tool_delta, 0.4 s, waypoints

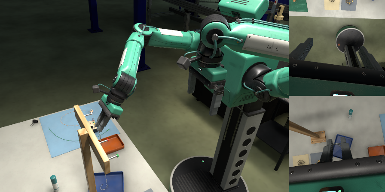R -171 636 730, -49 82 -29, -50 1 87, 19. L 179 396 583, 0 100 0, -36 0 93, 110. Camera 1781, 1 55 83, 100 -2 0

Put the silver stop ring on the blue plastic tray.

R419501620501500500491 L500500500500500500500
